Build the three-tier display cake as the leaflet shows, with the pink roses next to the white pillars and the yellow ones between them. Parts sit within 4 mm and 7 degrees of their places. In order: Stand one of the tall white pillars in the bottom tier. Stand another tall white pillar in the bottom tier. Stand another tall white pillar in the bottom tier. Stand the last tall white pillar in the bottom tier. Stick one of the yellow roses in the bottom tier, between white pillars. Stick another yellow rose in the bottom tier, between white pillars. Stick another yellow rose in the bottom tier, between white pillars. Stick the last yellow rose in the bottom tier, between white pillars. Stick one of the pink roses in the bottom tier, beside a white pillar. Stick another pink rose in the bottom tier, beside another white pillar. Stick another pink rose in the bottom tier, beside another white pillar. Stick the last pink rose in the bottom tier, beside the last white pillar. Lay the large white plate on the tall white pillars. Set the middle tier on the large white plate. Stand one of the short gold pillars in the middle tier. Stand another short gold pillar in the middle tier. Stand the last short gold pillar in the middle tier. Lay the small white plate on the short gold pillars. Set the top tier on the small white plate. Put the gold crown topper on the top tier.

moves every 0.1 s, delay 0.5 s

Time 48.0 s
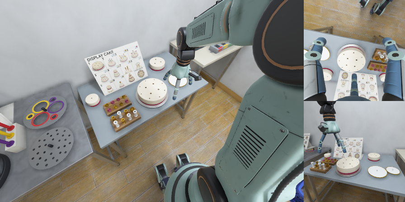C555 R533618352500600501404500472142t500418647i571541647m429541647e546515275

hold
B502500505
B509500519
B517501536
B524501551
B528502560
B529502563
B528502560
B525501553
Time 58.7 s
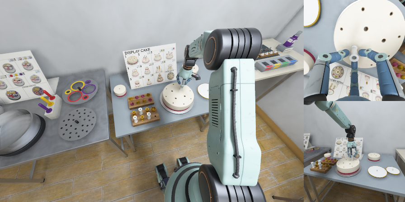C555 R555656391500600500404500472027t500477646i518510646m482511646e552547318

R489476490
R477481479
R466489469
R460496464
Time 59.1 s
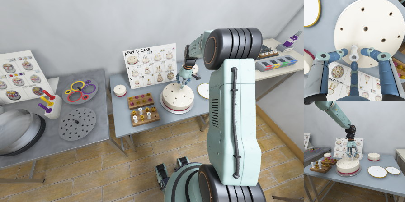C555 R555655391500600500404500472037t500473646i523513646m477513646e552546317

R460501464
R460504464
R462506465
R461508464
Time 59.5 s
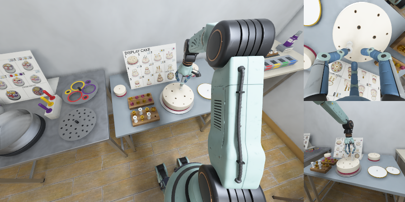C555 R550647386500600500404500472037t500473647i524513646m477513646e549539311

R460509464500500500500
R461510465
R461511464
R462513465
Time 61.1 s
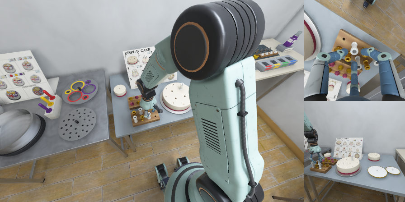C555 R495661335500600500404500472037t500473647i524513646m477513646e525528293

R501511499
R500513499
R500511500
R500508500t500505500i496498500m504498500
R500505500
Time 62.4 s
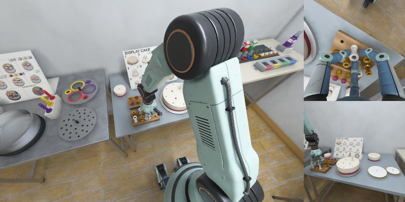C555 R495668335500600500404500472027t500480646i519511646m481511646e523532297

R500476500i491495495
R502469501m509495495
R513469508
R526471516
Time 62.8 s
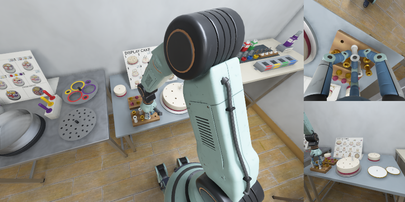C555 R495668335500600500404500472021t500483647i517510647m483510647e523532296

R537479522m509494496
R543486525
R545491526t500508496i491495495m510493495
R544493526i492495496m510494495
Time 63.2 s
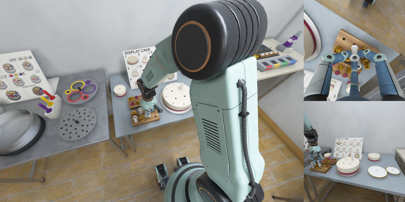C555 R495658335500600500404500472019t500484646i515509646m484509646e526527291

R545494526t500509496i491495495m511493494
R545494527t500508497i492495496m510494495
R545496527
R546497527t500509496i490495495m511493494
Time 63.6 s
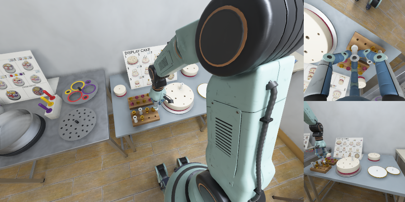C555 R510648344500600500404500472019t500484646i515509646m484510646e535523289

R545498526t500508496i492496496m509494495
R545500526t500509496i490495496m511493495
R538502523t500508496i492495496m509493495
R531504518t500507497m509494496
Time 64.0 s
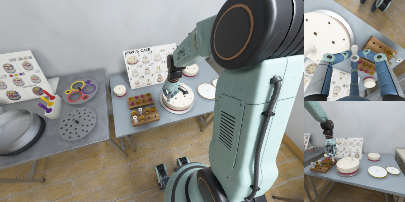C555 R529645356500600500404500472019t500484646i515509646m484510646e542524293

R521507512
R513508508i492496496
R507505504
hold
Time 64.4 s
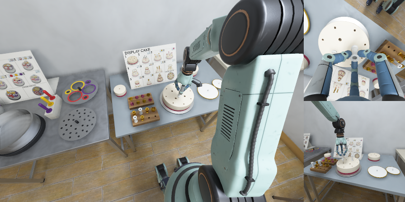C555 R547644366500600500404500472019t500484646i515509646m484510646e549528299

hold
hold
R500504501
R500508501
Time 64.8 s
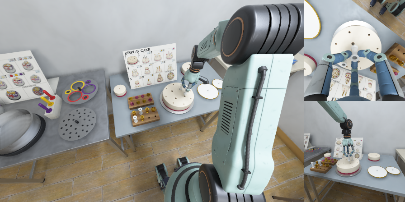C555 R560647374500600500404500472019t500484646i516509646m484510646e553532305

R500510501
R500509500
R500509500
R501510499
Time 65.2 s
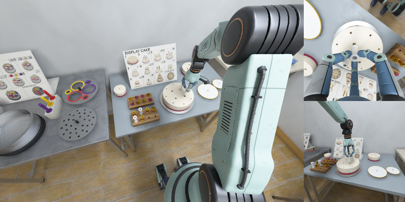C555 R560647374500600500404500472019t500484646i515509646m484510646e553532305

R501510499
R500508500
R500506500
R500504500
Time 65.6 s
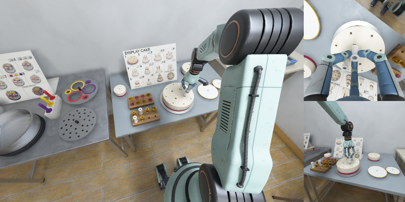C555 R560651374500600500404500472019t500484646i515509646m484510646e553534307

hold
Ri492495497m510493495
Rt500509496i491494496m511492494
Ri489493495m512491493
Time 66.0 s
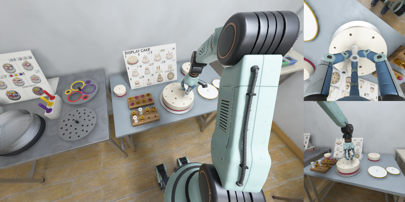C555 R560655374500600500404500472019t500484646i515509646m484510646e553536308

Rt500508497i491495496m510493495
Rt500503499i497498499m503498499
Rt500499500i501501500m499501500
Rt500497500i503502500m497502500
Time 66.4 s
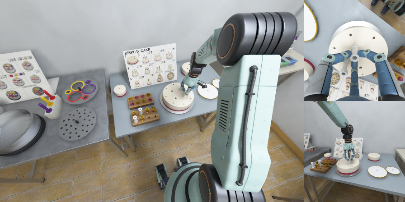C555 R560656374500600500404500472019t500484646i516509646m484510646e553536309

Rt500495500i504503500m496503500
Rt500490500i508505500m493504500
Rt500492500i505503500m495502500
Rt500496500
R500499500
R500493500
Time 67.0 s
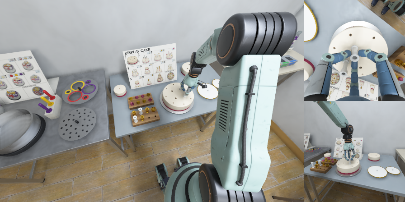C555 R560656374500600500404500472024t500481647i518510646m482511646e553536309

R499486500
R493479498500502500500
R485477494500504500500
R469484488499506500500
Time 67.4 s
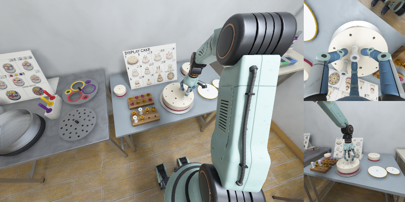C555 R560656374500600500404500472038t500473647i523514646m477513646e553536309

R455493484499507500500
R449501482500508500500
R448505481500509500500
R449507481500509501500
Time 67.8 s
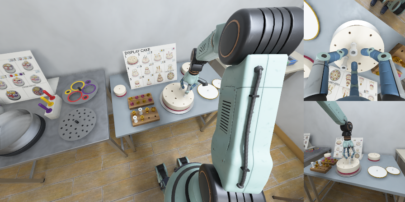C555 R558649373500600500404500474038t500473647i523514646m477513646e553534306

R450508482500508501500
R450510482500508500500
R450511482500508500500
R449512482500508501500
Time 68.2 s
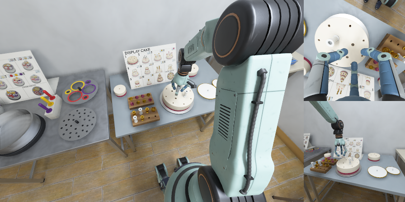C555 R539647366501600500401501485038t500473647i523514646m477513646e546529300

R450512482499508501500
R450513482499509501500
R452512483500508501500
R458511485500507500500
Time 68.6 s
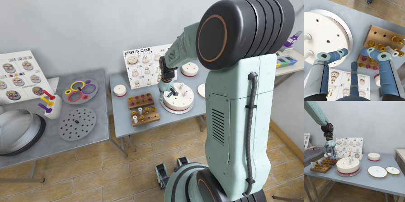C555 R517651358501600500400501497038t500473647i523514646m477513646e537528298

R465510487500506500500
R475507491500504501500
R484504494500503501500
R492502497
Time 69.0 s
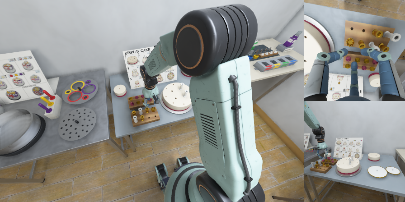C555 R495656350500600500401501510038t500473647i523514646m477513646e527531297

hold
hold
hold
R500505499
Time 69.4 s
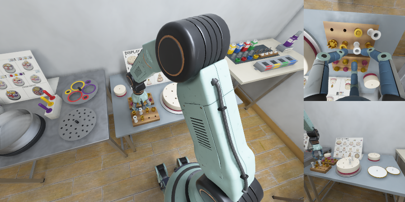C555 R482660344500600500402500518038t500473647i523514646m477513646e519534297

R500509499
R501512499
R501512500
R500511500
R500509500t500505500i497498501m504498501
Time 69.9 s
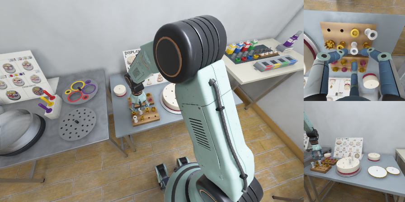C555 R480660344500600500402500519038t500473647i523514646m477513646e518535297

R500505500
R500502500t500505500i496498500m504498500
R500501500t500505500i495497500m505497500
Rt500505500i495497500m505497500
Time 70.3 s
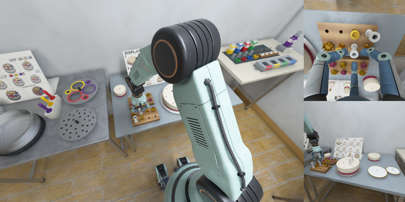C555 R480665344500600500402500519038t500473647i523514646m477513646e516537299

Rt500505500i495497500m505497500
Ri495497500
R500499500t500502499i498499499m503498498
R500494500t500506497i493496496m508495496
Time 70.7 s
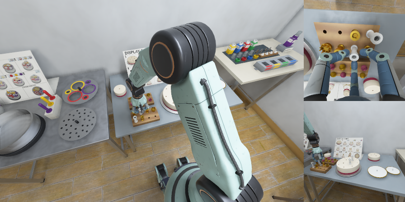C555 R480668344500600500402500519031t500478647i521512647m480512647e516539300

R500486500t500510495i488493493m513492493
R500477500t500512495i486492492m515491492
R501469501t500511495
R509464507m515491492
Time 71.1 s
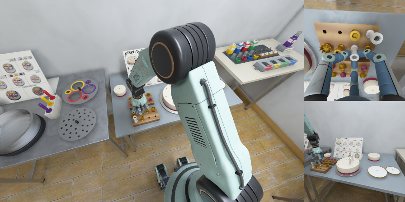C555 R480668344500600500402500519021t500482647i516509648m484510648e516539300

R518463513t500507497i491495496m511494495
R529471521
R537481527
R541488530m511493494
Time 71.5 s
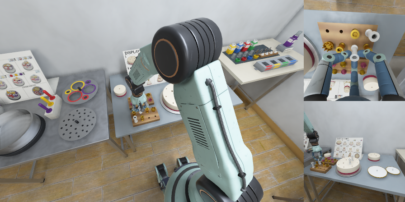C555 R481662344500600500402500519018t500483646i515509646m484509647e518535298

R542492530t500508496i490494495
R543494531t500509496i489494494m512492493
R542497530i488494494
R542499529
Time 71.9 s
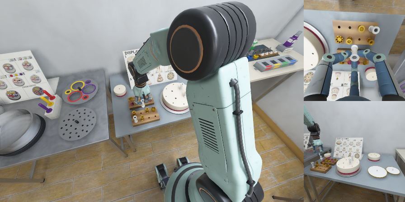C555 R488647349500600500402500519019t500483647i515509647m485509647e525529294

R542500530t500510495m513492493
R541502530i487493493
R541504530t500511495m514491492
R535506525
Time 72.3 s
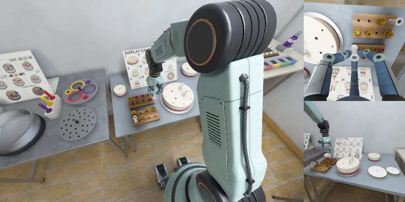C555 R506643362500600500402500519019t500483646i515509647m485509647e532529298

R529507520
R519508514
R511509508
R505506503
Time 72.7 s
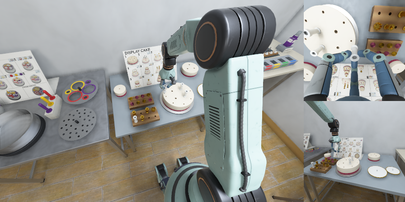C555 R524643376500600499402500519018t500483646i515509646m485509647e539534305

hold
hold
hold
R500504500
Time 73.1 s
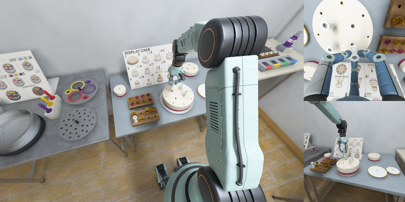C555 R537646385500600499402500518018t500484646i515509646m485509647e544539311

R500508501
R500510501
R500509500
R500509499500500501500
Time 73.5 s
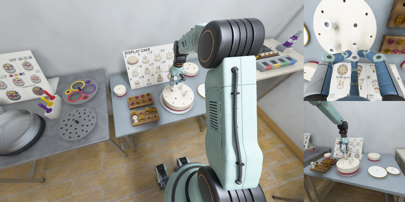C555 R538648386500600500402500519018t500484646i515509646m485509647e544540312

R500510499
R500510500
R500508500
R500506500
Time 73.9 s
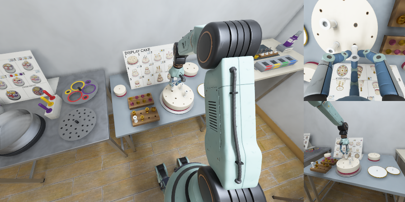C555 R538650386500600500402500519018t500484646i515509646m485509647e544541313

R500504500
hold
hold
Rt500505498i493496497m507495497
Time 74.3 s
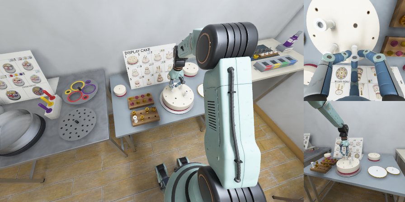C555 R538655386500600500402500519018t500484646i515509646m485509647e544543314

Rt500501500i499500500m501500500
Rt500498500i502501500m498501500
Rt500496500i503502500m497502500
Rt500491500i507504500m492504500
Rt500492500i507504500m493504500
Ri505503500m496502500
Ri502501500
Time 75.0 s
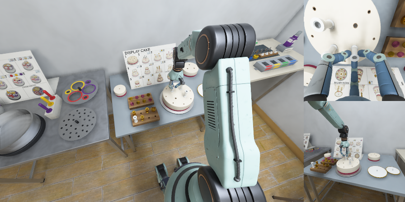C555 R538656386500600500402500519020t500483647i516509647m484509647e544544315

R500496500
R500490500
R496484497
R489482491
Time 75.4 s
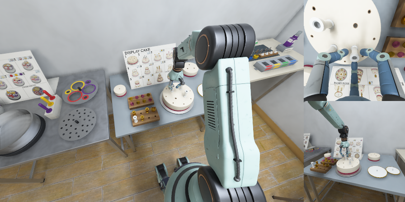C555 R538656386500600500402500519036t500474647i523513647m477513647e544544315

R478485481
R467492471
R459498465
R457501464
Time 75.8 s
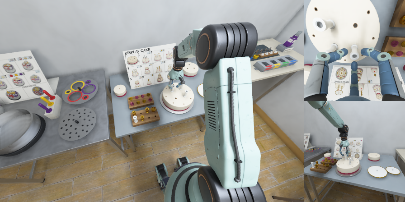C555 R538654386500600500402500519038t500473647i524514647m477513647e544543314

R458503463
R459504464
R458505464
R457506464
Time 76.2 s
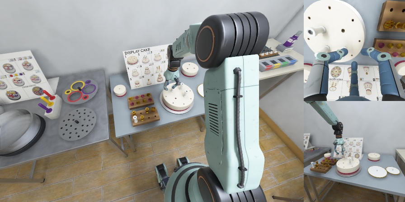C555 R527649376500600500402500519038t500473647i524514647m477513647e541536308

R458506464500500500500
R459507464
R458509464
R459510465
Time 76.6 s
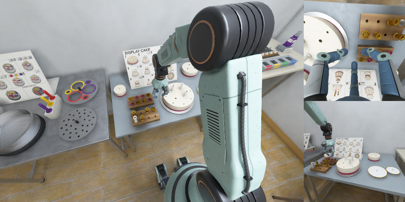C555 R509650360500600500402500519038t500473647i524514647m477513647e533531300

R462511468
R469511473
R478511481
R485511488
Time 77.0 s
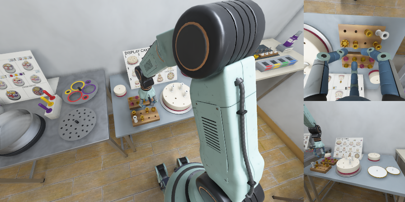C555 R493652346500600501402500519038t500473647i524514647m477513647e526529294

R492508494
R497504497
R499501499
hold
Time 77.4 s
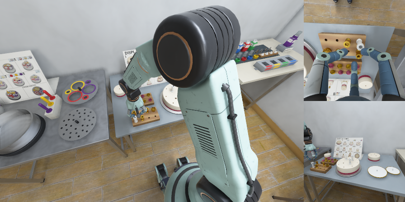C555 R476658331500600500402500519038t500473647i524514647m477513647e518530290

hold
R501504500
R501508500
R501512500
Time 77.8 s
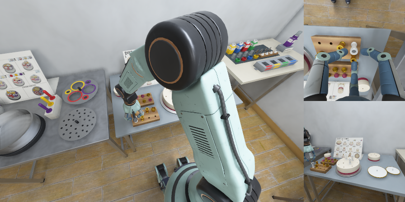C555 R473661328500600500402500519038t500473647i524513647m477513647e515532290

R500513500
R500511500
R500508500t500505500i495497500m505497500
R500505500
R500503500t500505500i495497500m505497500
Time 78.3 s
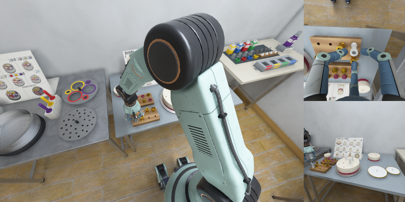C555 R473663328500600500402500519038t500473647i524514647m477513647e514532291

Rt500505500i495497500m505497500
Rt500505500i495497500m505497500
Rt500505500i495497500m505497500
Rt500500499i497499500m501499499
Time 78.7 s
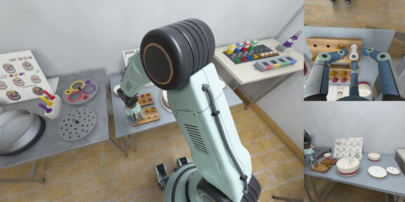C555 R473667328500600500402500519033t500476647i521512647m479512647e512535293

R500499500t500504498i494497497m507496496
R500494500t500509496i489494494m512493493
R500486500t500512495i486492492m515491492
R500477500
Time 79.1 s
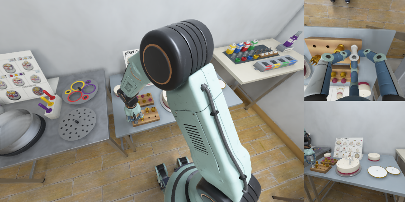C555 R473668328500600500402500519021t500481647i516509647m484509648e512535294

R502470501
R509465505
R518464511
R530471517
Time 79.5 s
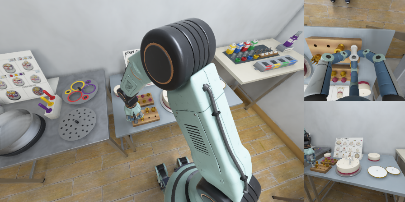C555 R473666328500600500402500519019t500482646i514508647m485509647e512535293

R539482522
R543489524
R544492525
R544494524
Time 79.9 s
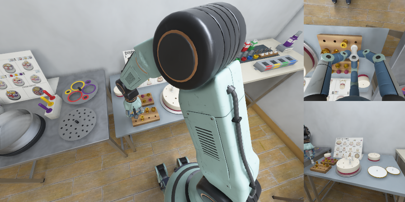C555 R476652330499600500402499519018t500482646i514508646m485508647e518528288

R544495525
R544497526
R545499526
R545500525
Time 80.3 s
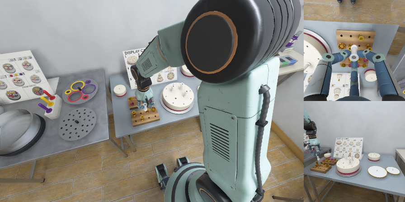C555 R492645339499600500402499519018t500482646i514508646m485508647e528523286

R544501524
R544502525
R542504524
R536506521
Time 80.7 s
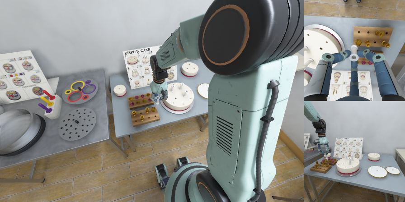C555 R511643351499600500402499519018t500482646i514508646m485508647e535523289

R529507516
R520508511
R512508507
R506505503
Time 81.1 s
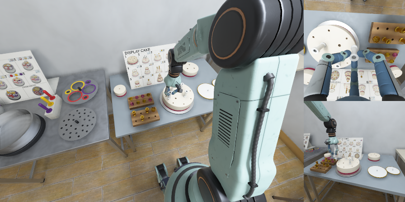C555 R531643362499600500402499519018t500482646i514508646m485508647e541525295

R502502501
hold
Ri488492493m513491493
hold
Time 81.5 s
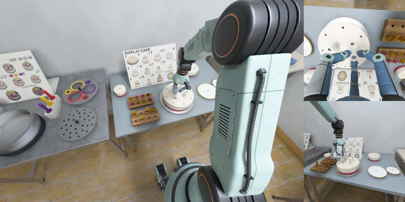C555 R542647368500600500402500519018t500482646i514508646m485508647e546529300

R500504500
R501508499
R501509499
R500509500
R499510500
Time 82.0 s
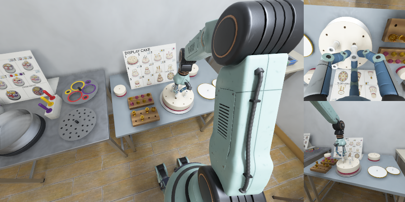C555 R543648369500600500402500519018t500482646i514508646m485508647e546530302

R499510500
R500509501
R500508500
R500506500
